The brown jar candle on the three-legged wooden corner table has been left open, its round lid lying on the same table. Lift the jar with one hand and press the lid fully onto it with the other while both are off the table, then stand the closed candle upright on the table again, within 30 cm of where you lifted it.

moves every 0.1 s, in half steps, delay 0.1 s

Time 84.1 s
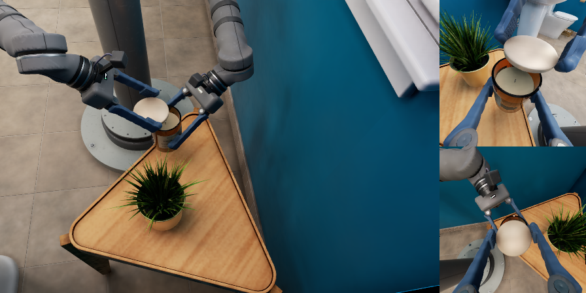C560 R472653363569572511516500401080e366612413 L474676362432555452443500582079e502615471

hold
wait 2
R510500500
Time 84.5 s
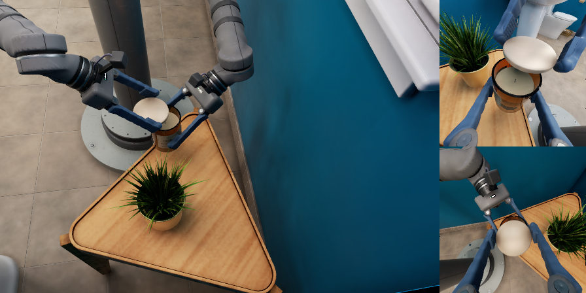C560 R472653363569572511516500401080e366612413 L474676362431555452443500582079e502615471

R520500503
R529500505
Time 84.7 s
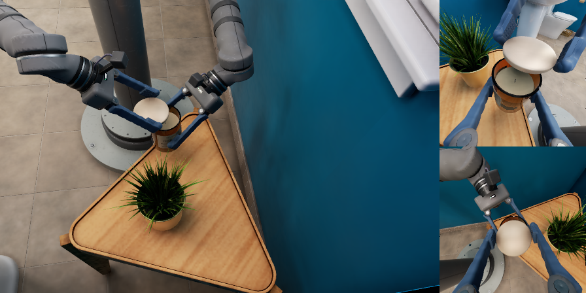C560 R473653363569572511516500401080e367612413 L474676362431555452443500582079e502615471

R530502503
R528504504
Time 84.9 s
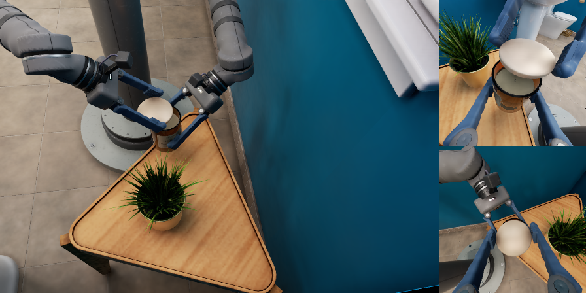C560 R475653363569572511516500401080e369613413 L474676362431555452443500582079e502615471

R525506504
R518510504
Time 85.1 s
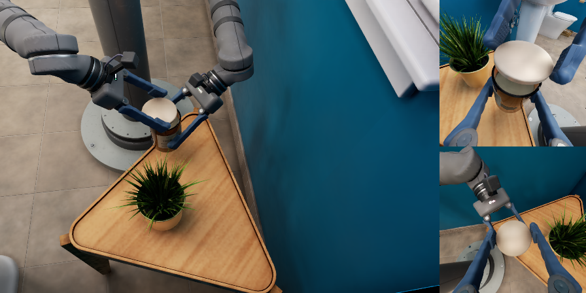C560 R478654364569572511516500401080e371613413 L474676362431555452443500582079e502615471

R512510501
R507514501
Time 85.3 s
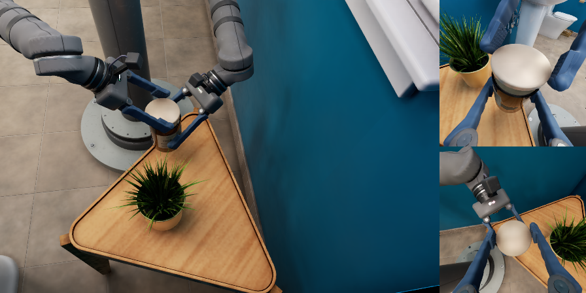C560 R479655364569572511516500401080e372613413 L474676362431555452443500582079e502615471

R504516501
R502520501
